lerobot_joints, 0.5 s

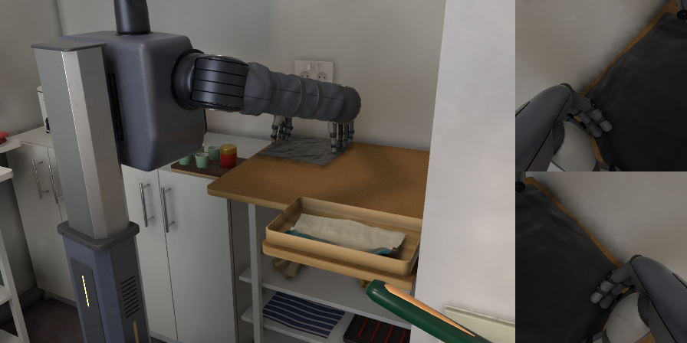R joints 72 23 -83 57 62 -45 22, 729 -128 885, 2 1 -100, 95 32 2, 43, tips 10 -1 125, 21 57 125, 4 57 125, -13 58 122, -28 59 110. L joints 78 17 -96 64 51 -52 59, 704 66 885, 2 0 -100, -100 7 -2, 42, tips 10 0 124, 21 -57 125, 4 -57 125, -12 -58 122, -28 -59 109. Torso joints 723. Base. Camera -648 -871 1421, 73 57 -37, 61 -80 -3
{"right_j1.pos": 72.2, "right_j2.pos": 22.7, "right_j3.pos": -82.9, "right_j4.pos": 57.2, "right_j5.pos": 62.4, "right_j6.pos": -45.1, "right_j7.pos": 22.3, "right_grip.pos": 45, "right_thumb_x.pos": 10.4, "right_thumb_y.pos": -0.7, "right_thumb_z.pos": 124.5, "right_index_x.pos": 21.2, "right_index_y.pos": 56.9, "right_index_z.pos": 125.2, "right_middle_x.pos": 4.1, "right_middle_y.pos": 57.2, "right_middle_z.pos": 125.3, "right_ring_x.pos": -12.9, "right_ring_y.pos": 57.6, "right_ring_z.pos": 121.9, "right_little_x.pos": -28.1, "right_little_y.pos": 59.4, "right_little_z.pos": 109.6, "left_j1.pos": 77.9, "left_j2.pos": 16.9, "left_j3.pos": -96.1, "left_j4.pos": 64.2, "left_j5.pos": 50.6, "left_j6.pos": -52.3, "left_j7.pos": 59.3, "left_grip.pos": 44, "left_thumb_x.pos": 10.3, "left_thumb_y.pos": 0.4, "left_thumb_z.pos": 124.0, "left_index_x.pos": 21.3, "left_index_y.pos": -56.6, "left_index_z.pos": 125.1, "left_middle_x.pos": 3.9, "left_middle_y.pos": -57.4, "left_middle_z.pos": 125.1, "left_ring_x.pos": -12.4, "left_ring_y.pos": -57.8, "left_ring_z.pos": 121.8, "left_little_x.pos": -28.1, "left_little_y.pos": -59.2, "left_little_z.pos": 109.4, "t1.pos": 722.9, "forward.pos": 0.0, "left.pos": 0.0, "turn_left.pos": 0.0}

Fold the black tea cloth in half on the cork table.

{"right_j1.pos": 71.6, "right_j2.pos": 22.3, "right_j3.pos": -82.9, "right_j4.pos": 56.4, "right_j5.pos": 62.1, "right_j6.pos": -44.3, "right_j7.pos": 22.1, "right_grip.pos": 44, "right_thumb_x.pos": 10.6, "right_thumb_y.pos": -0.7, "right_thumb_z.pos": 124.6, "right_index_x.pos": 21.2, "right_index_y.pos": 56.8, "right_index_z.pos": 125.2, "right_middle_x.pos": 4.1, "right_middle_y.pos": 57.2, "right_middle_z.pos": 125.3, "right_ring_x.pos": -12.9, "right_ring_y.pos": 57.5, "right_ring_z.pos": 121.9, "right_little_x.pos": -28.0, "right_little_y.pos": 59.4, "right_little_z.pos": 109.6, "left_j1.pos": 77.2, "left_j2.pos": 16.6, "left_j3.pos": -96.1, "left_j4.pos": 63.5, "left_j5.pos": 50.0, "left_j6.pos": -51.6, "left_j7.pos": 59.5, "left_grip.pos": 44, "left_thumb_x.pos": 10.5, "left_thumb_y.pos": 0.4, "left_thumb_z.pos": 124.0, "left_index_x.pos": 21.3, "left_index_y.pos": -56.5, "left_index_z.pos": 125.0, "left_middle_x.pos": 3.9, "left_middle_y.pos": -57.3, "left_middle_z.pos": 125.1, "left_ring_x.pos": -12.4, "left_ring_y.pos": -57.7, "left_ring_z.pos": 121.8, "left_little_x.pos": -28.0, "left_little_y.pos": -59.1, "left_little_z.pos": 109.5, "t1.pos": 723.0, "forward.pos": 0.0, "left.pos": 0.0, "turn_left.pos": 0.0}
